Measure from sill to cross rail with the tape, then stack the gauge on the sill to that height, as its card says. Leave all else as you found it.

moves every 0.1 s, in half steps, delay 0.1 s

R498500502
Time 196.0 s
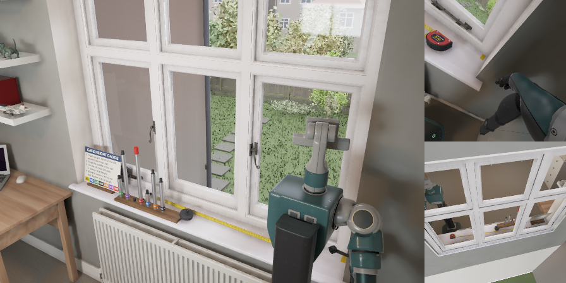C522 R643772536500600501556499583096t515488623i521606624m504606625r487607622l472604602e609735436

B499503500
B498510501
B496520502
B493531502
B491541503
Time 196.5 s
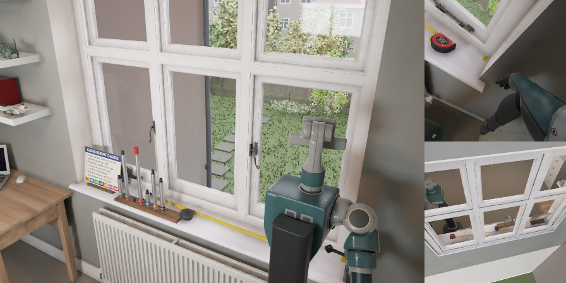C522 R638772538500600501556499583096t515488623i521606624m504606625r487607622l472604602e605735438

B489549504
B487555504
B486559504
B486562505
B486565505
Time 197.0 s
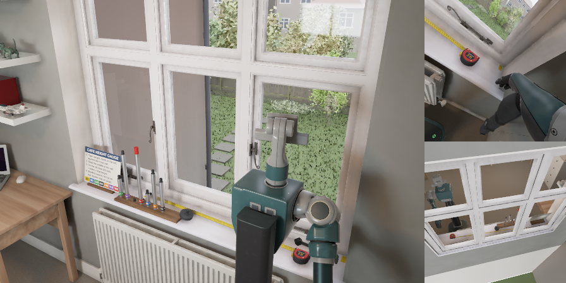C522 R610772550500600501555499584096t515488623i521606624m504606625r487607622l472604602e580735448

B486566505
B486564505
B486561505
B487556504
B489550504
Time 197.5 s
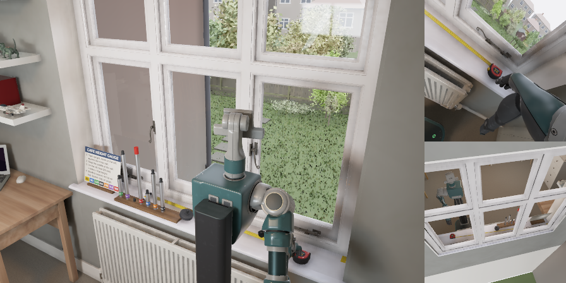C522 R575772564500600501553499585096t515488623i521606624m504606625r487607622l472604602e547735461

B490543503
B492535503
B494525502
B497515501
hold
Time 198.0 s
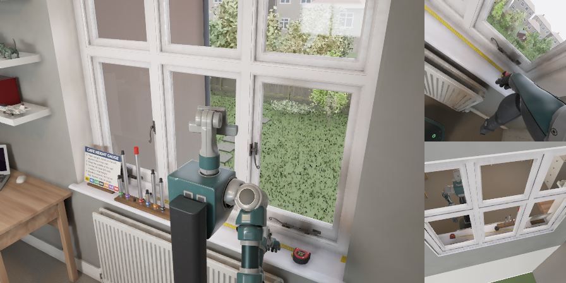C522 R555772571501600501552499585096t515488623i521606624m504606625r487607622l472604602e526735470

hold
hold
hold
hold
hold
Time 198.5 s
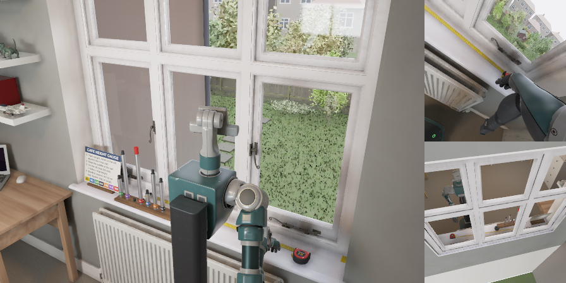C522 R556772571500600501552499585096t515488623i521606624m504606625r487607622l472604602e526735470

R498500504
R498500510502498500500
R494500520504498502500e518506506
R488500534508496504500e530510512
R484500546510494504500e540514518
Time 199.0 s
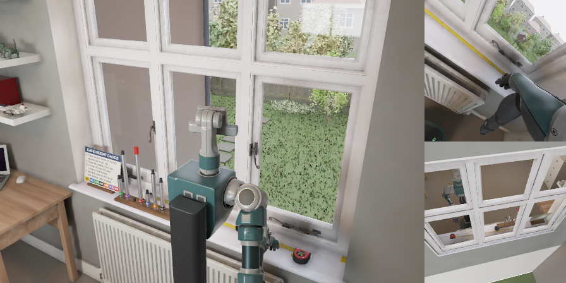C522 R555772574499600503551497586096t515488623i521606624m504606625r487607622l472604602e527736471

R480498556512492504500e550518526
R476496562514490504500e558518532
R472498566514490506500e566516538
R470498568514488506500e576514544
R472500568512486506500e584508547
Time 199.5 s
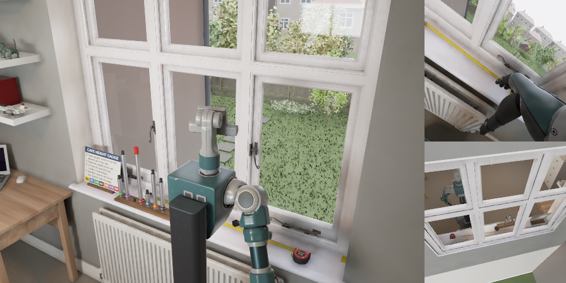C522 R549771591494599515544489589096t515488623i521606624m504606625r487607622l472604602e541740479

R474504564512486506500e590502551
R478510558510488504500e594494553
R486514550506488502500e596484555
R498518542504490500500e598472555
R512526534500492500500e596464551
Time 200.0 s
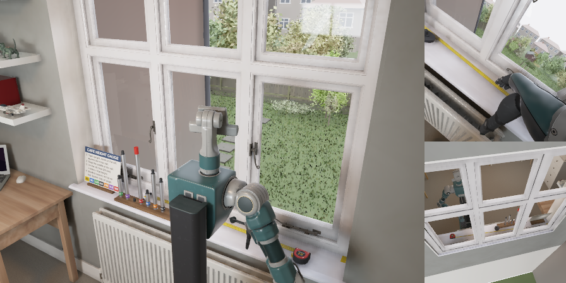C522 R544773607489597522533483593096t515488623i521606624m504606625r487607622l472604602e565741494

R528530526498496498500e592456547
R546530518496500496500e588446543
R562530510496502494500e584438535
R576530504496506492500e576434530
R588526497494510492500e566432524
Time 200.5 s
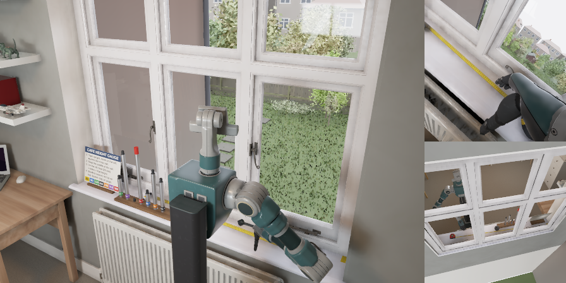C522 R556782612493598519532484593096t515488623i521606624m504606625r487607622l472604602e589728507

R598520493494512492500e558432518
R602514489494514492500e550434510
R604508485496516492500e542438504
R600502481496518492500e534442500
R592498479498516494500e528448498
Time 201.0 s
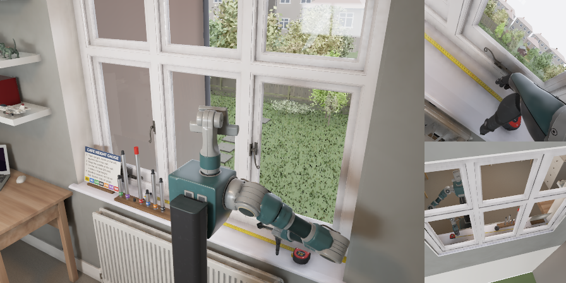C522 R585786609502599514543486589096t515488623i521606624m504606625r487607622l472604602e604711511

R580494481498514494500e522456496
R568494484498514496500e516464494
R552494486500512496500e510472494
R538494488500508496500e506482496
R520496492e504488496
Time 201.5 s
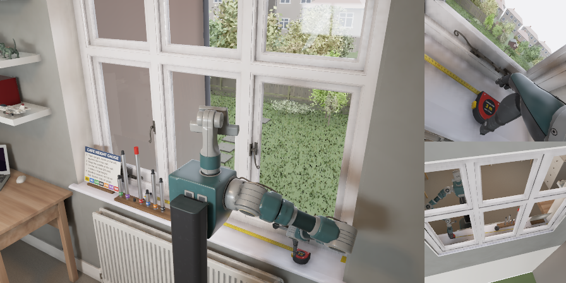C522 R604785605508599513554485583096t515488623i521606624m504606625r487607622l472604602e609700510

R506498496
hold
hold
hold
hold
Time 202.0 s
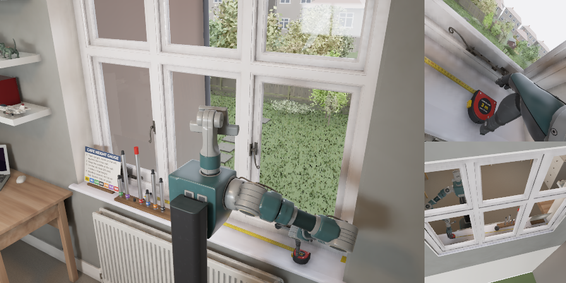C522 R606785604508599512554485583096t515488623i521606624m504606625r487607622l472604602e609698509

R496498500
hold
R496498500
hold
hold
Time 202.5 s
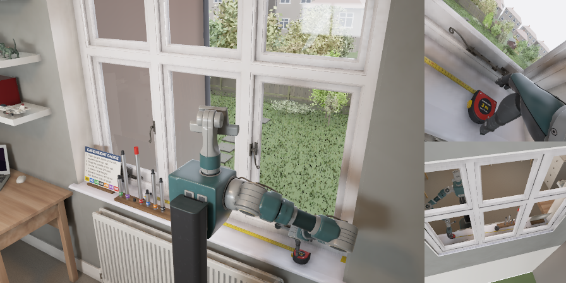C522 R606785604508599512554485583096t515488623i521606624m504606625r487607622l472604602e609698509

R496504498r500499500l500499500
R496514498t500502501i500498501m500497500r500497500l500498501
R498528500500502500500t500504501m500499500r500496500l500498501
R498540500t500513503i500494502m500496500r500495500l500497502
R496544498t500504501i500497501m500496500l500498501
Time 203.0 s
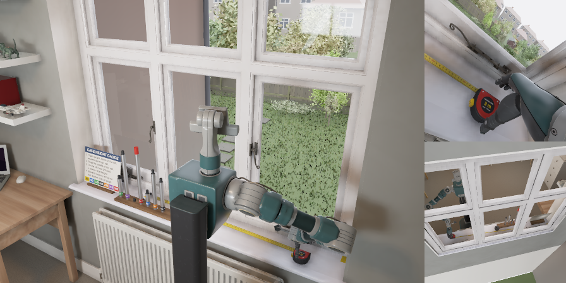C522 R606790604508599512555485582096t515490624i521604625m504605625r488603622l472602603e609700510

R496542500t500504500i500495500m500495500r500496500
R498532500i500498500m500495500r500497500l500499501
R496520500i500499499l500501500
R498508498t500499500i500503498
Rt500495499i500504498l500498501
